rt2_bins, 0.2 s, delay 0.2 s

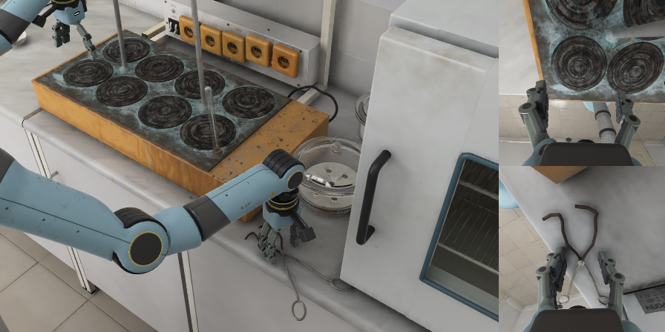R 508 -499 858, -2 -3 -100, 94 -35 -1, 56. L 615 241 1040, 0 0 -100, 0 -100 0, 104. Camera -156 -922 1834, 58 45 -68, 60 -80 -1

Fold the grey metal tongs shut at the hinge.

0 128 129 128 128 128 128 186 128 128 128 128 128 128 0
